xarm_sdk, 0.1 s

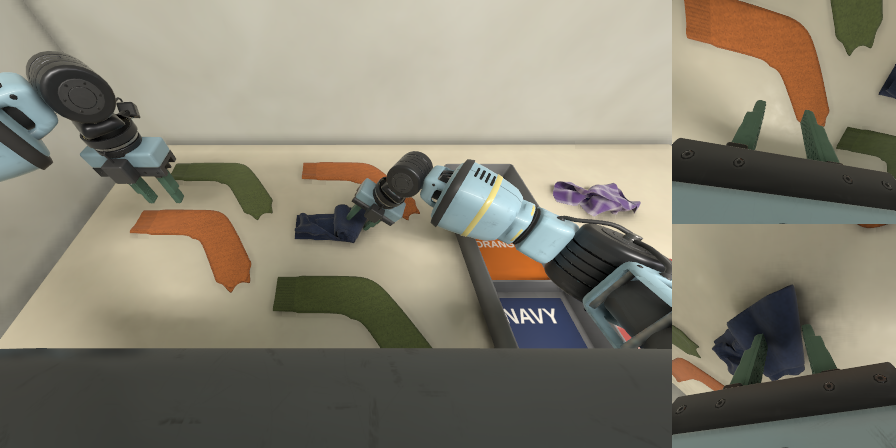R 555 -61 830, 14 39 -91, -34 -84 -42, 43. L 500 343 984, 1 0 -100, 1 -100 0, 43. Base. Head 0 54. Camera 166 0 1347, 59 0 -81, 0 -100 0
right.set_servo_cartesian([554.5, -60.7, 829.9, -155.1, 0.7, -21.5])
right.set_gripper_position(330)
left.set_servo_cartesian([499.6, 343.3, 984.3, -179.9, -0.6, 0.4])
left.set_gripper_position(334)
base.move(0.0, 0.0, 0.0)
head.move(0.0, 53.9)

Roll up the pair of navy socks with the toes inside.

right.set_servo_cartesian([554.6, -60.7, 824.0, -155.1, 0.6, -21.5])
left.set_servo_cartesian([499.6, 343.1, 984.1, -179.9, -0.6, 0.4])
base.move(-0.1, -0.2, 0.0)
